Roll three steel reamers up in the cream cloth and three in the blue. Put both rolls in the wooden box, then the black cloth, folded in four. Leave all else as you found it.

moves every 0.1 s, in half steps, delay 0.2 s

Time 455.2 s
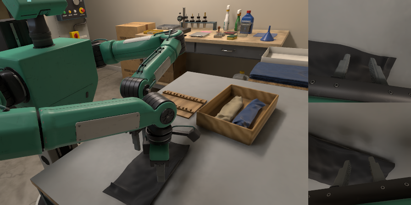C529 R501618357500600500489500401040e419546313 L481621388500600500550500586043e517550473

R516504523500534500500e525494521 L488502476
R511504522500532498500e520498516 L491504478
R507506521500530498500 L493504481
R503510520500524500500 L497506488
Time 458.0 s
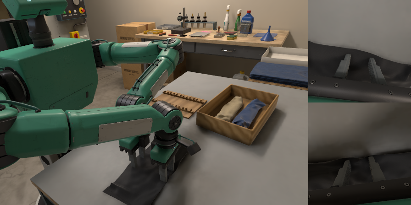C529 R505629364500600500450500413040e427550318 L479631379500600500550500587040e514557463

hold
R500506500
hold
R498506500498502500495 L498506500500502500495
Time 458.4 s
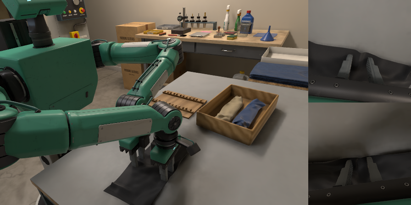C529 R505629365500600500450500413032e427550318 L479631380500600500550500587032e514557463

hold
R498506500500500500494 L499504502500500500494
hold
R498506500500500500493 L500506502500500500494
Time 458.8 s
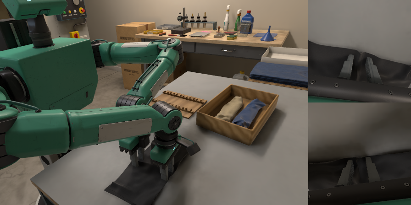C529 R505629365501600500450501414022e427550318 L479631379500600500550500587022e514557463

hold
R498506500498500500494 L499504502500500500494
R498504500
R498504500500500502494 L499504502500500500494
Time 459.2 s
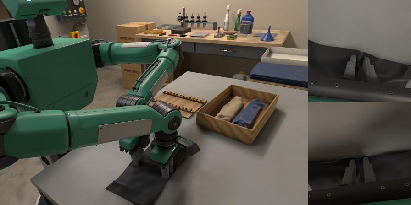C529 R505629364501600500449500414012e427550318 L479631379500600500550500586012e514557463

R498506500500500502494 L499506502500500500494
hold
L500504502
hold
hold
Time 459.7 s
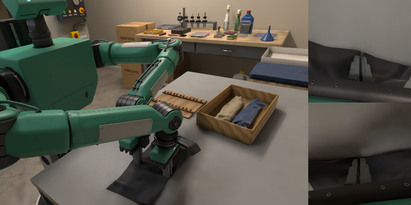C529 R505629364500600500449500414004e427550318 L479631379500600500550500587003e514557463

L499506502
hold
hold
hold
hold
L499504502
R498504500
hold
L499506502
R498506500
hold
L500504502
hold
L499506502
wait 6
L499504502
hold
hold
L500506502
R498504500
hold
R500506500
L499504502
hold
L500506502
hold
hold
hold
hold
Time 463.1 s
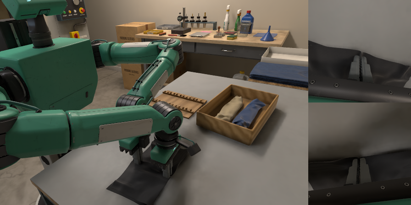C529 R505629364500600500450500414004e427550318 L479631379500600500550500586003e514557463

hold
hold
hold
hold
L499504502
hold
L500506502
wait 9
R498506500500500498497 L499504502500500500497
hold
hold
hold
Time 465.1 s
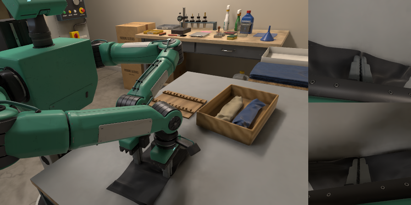C529 R505629364501600500450500414003e427550318 L479631379500600500550500586002e514557463

hold
R499502502 L500500502
R499496502 L500496502
R500486500 L499486502
R498474500 L497474503
R499468502 L497468503
R499468502 L499468502
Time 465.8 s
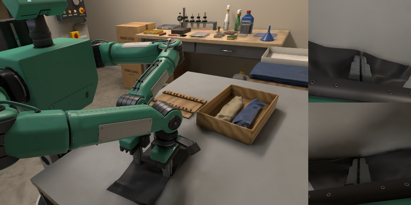C529 R505627364501600500449500414003e426549317 L479629379500600500550500586002e514556464

R500470502 L500470502
R500472502 L500472502
R499478502 L499478502
R498486500 L498486500
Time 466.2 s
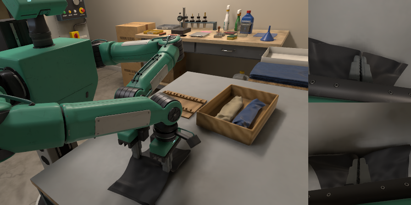C529 R505621364501600500450500414003e425546317 L479623379500600500550500586002e514553464

hold
hold
R499498502
hold
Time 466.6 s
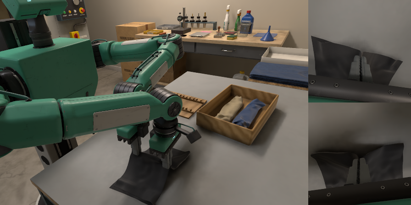C529 R505619364501600500450500414003e425545317 L479620379500600501550500586002e514552464

L499498502
R499494502 L499494502
R500488502 L499488502
R500478502 L499480502
R499470502 L499472502
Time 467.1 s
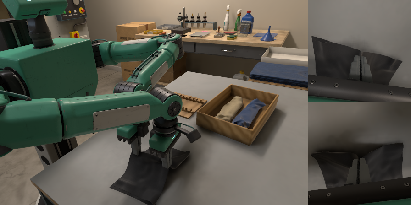C529 R505618364501600500450500414003e425545317 L479619379500600500550500586002e514552464

R499468502 L499466502
R499466502 L499464502e496478501
R499466502 L499466502
R498470500 L499470502
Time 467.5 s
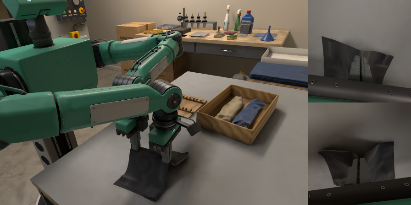C529 R505611365501600500450500414003e424542318 L479613379500600500550500587002e514548465

R498476500 L500476502
R499484502 L500486502
L499492502
hold
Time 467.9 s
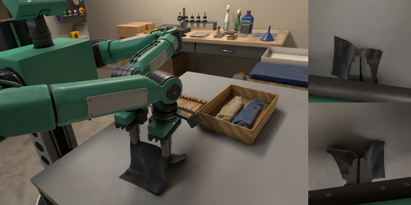C529 R504606364501600500450500414003e423540318 L479608379500600500550500587002e513545465

hold
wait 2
R500492502 L498494500
R500486502 L498488500
R499478502 L499478502
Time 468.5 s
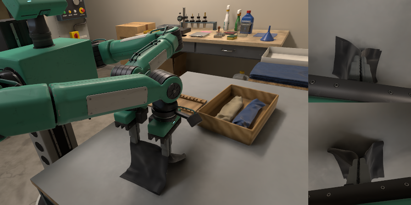C529 R504606364501600500450500414003e423540318 L479608380500600501550500587002e513545465

R498468500 L499468502
R498456500 L499456502
R499450502 L499452502
R500448502500504500500e500474510 L501448504500504500500
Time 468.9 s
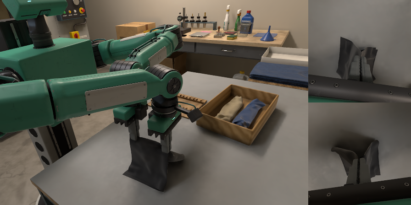C529 R504599364501600500450500414003e423537318 L479601379500600500550500587002e513542466

R504450499500508500500 L506450507500508500500
R505454497500514500500 L513454509500512500500
R507460494498520500500 L519460512500518500500
R510466491500526500500 L526466514500526500500
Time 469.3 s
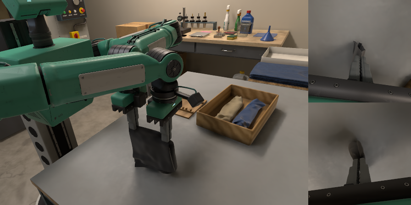C529 R505589364501600500445500417003e422531320 L480591380500600500555500584002e512538468

R512470489500530500500 L530470515500532500500e505492519
R512470489500534500500 L537472516500534500500
R510474489500534500500 L536474514500534498500
R510476491498534500500 L536476514500534498500
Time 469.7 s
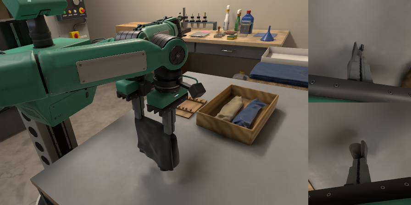C529 R508582361500600500428500431003e422528322 L487584383500600500572500569002e513536472

R510476491498534499500 L538476514500534500500
R508476492500536498500 L538478514500534500500
R506478492500536500500 L538480514502534500500
R507478494500534500500 L540480511501536498500
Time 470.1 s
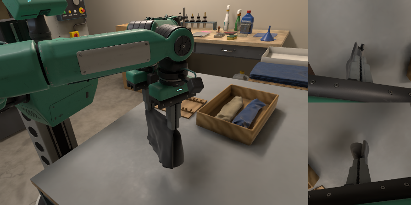C529 R510578359500600500413500452003e423526324 L496579385500600500587500549002e515537476

R507480494500534498500 L541480509500536498500
R507482496500534498500 L541482509500534500500
R505482497500534500500 L539482509502534500500e501498504
R506482499498536500500 L541484507502534500500
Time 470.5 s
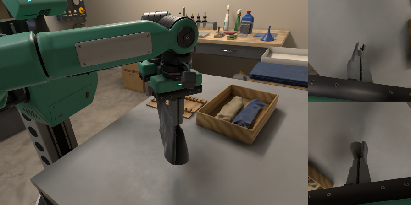C529 R512574358501600500404501472003e423523325 L503576387500600500596500528002e516537478

R506484499498536500500 L542484504500534498500
R506486501500534500500 L542486504500534498500
R504486501500534500500 L542488504500534498500
R504486501500534498500 L542488502502534500500
